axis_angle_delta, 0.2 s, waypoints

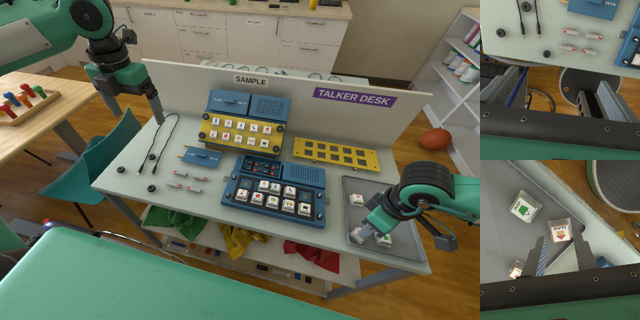R 408 -257 56, -1 0 -100, -76 64 1, 36. L 445 364 278, 0 0 -100, 0 -100 0, 110. Base. Camera 129 20 569, 63 17 -76, 26 -97 0

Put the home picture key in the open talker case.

right position: 0.1 0.0 -0.8; rotation: -0.29 -0.20 -0.93 0.1
left position: 0.0 0.0 0.0
base: 0.0 0.0 0.0
